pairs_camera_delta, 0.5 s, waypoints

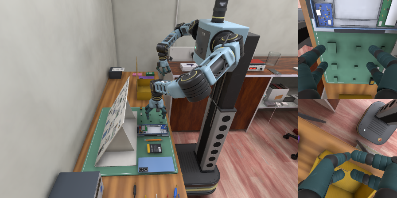R 121 -200 1311, 10 79 60, 55 46 -70, 0, tips 1 0 133, 19 13 106, -19 13 105, -19 -12 105. L 41 101 993, -2 78 62, -100 2 -6, 77, tips 19 46 131, 19 -48 131, -19 -47 131, -19 47 131. Base. Camera 676, 2 -84 -54

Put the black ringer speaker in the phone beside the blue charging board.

R: position x=+0 y=+0 z=+0 rotation rx=-0.1 ry=+0.0 rz=+0.0 thumb thumb_x=+0 thumb_y=+0 thumb_z=+0 index index_x=+0 index_y=+0 index_z=+0 middle middle_x=+0 middle_y=+1 middle_z=+0 ring ring_x=+0 ring_y=+1 ring_z=+0 | L: position x=-73 y=-70 z=+83 rotation rx=-4.0 ry=+0.3 rz=+0.4 grip=-44 thumb thumb_x=+0 thumb_y=-23 thumb_z=-22 index index_x=+0 index_y=+23 index_z=-21 middle middle_x=+0 middle_y=+22 middle_z=-21 ring ring_x=+0 ring_y=-22 ring_z=-22 | base forward=+0 left=+0 turn_left=+0.0
